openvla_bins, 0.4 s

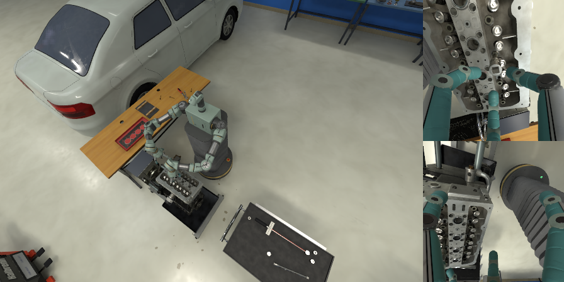R -457 151 1673, 22 43 87, 73 -67 14, 142, tips 0 -81 147, 70 41 147, -70 40 147. L -327 331 1578, -1 61 79, -26 76 -60, 44, tips 0 30 147, 26 -15 146, -25 -15 147. Base. Camera 2515, -9 -49 -87

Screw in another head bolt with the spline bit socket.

128 128 128 128 128 128 255 128 128 128 128 128 128 128 128 128 128 136 135 128 128 128 79 128 128 128 128 128 128 128 128 128 128 128 128
